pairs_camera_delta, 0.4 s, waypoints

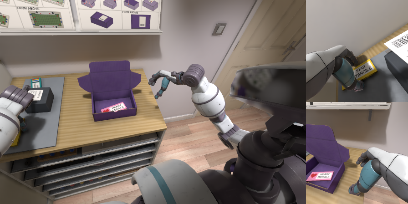R 8 -74 890, -60 63 50, -27 -74 61, 90, tips 21 3 153, 30 113 155, 6 113 154. L -663 130 730, -16 66 74, 95 -10 29, 73, tips 21 -11 153, 30 -105 155, 6 -105 155. Base. Camera 1630, 14 -66 -74

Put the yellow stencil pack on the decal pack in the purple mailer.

R: position x=-1 y=+0 z=+1 rotation rx=-0.3 ry=+0.3 rz=-0.4 grip=-1 thumb thumb_x=+0 thumb_y=+0 thumb_z=+0 index index_x=+0 index_y=-1 index_z=+0 middle middle_x=+0 middle_y=+0 middle_z=+0 | L: position x=-1 y=+4 z=+4 rotation rx=-0.1 ry=-0.3 rz=+0.2 grip=-5 thumb thumb_x=+1 thumb_y=-3 thumb_z=+0 index index_x=+0 index_y=+4 index_z=+0 middle middle_x=+0 middle_y=+3 middle_z=+0 | base forward=+0 left=+0 turn_left=+0.0
